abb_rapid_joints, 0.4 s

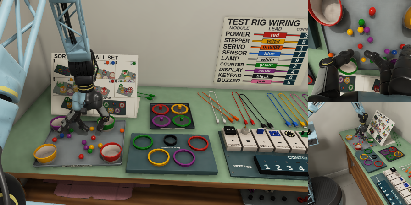R joints -1 47 7 108 -11 28 -81, 680 73 68, -3 -1 -100, -13 99 0, 28, tips 0 -28 176, 30 121 161, 0 23 177, -30 122 160. Torso joints 589. Camera -47 -240 679, 84 7 -54, 9 -100 1
MoveAbsJ [-1.4,46.8,6.8,107.5,-11.2,28.1,-81.2], vmax, fine, tool0;
g_MoveTo 27.7;
Set_thumb [0.0,-28.2,175.8];
Set_index [30.3,120.7,160.5];
Set_middle [0.0,22.8,177.5];
Set_ring [-30.3,121.5,159.8];
Set_torso [589.0];

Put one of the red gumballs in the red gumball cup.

MoveAbsJ [-2.0,46.8,6.2,109.3,-11.6,24.5,-80.4], vmax, fine, tool0;
g_MoveTo 28.0;
Set_thumb [0.0,-26.7,176.0];
Set_index [30.3,124.7,157.0];
Set_middle [0.0,24.5,177.9];
Set_ring [-30.3,125.4,156.0];
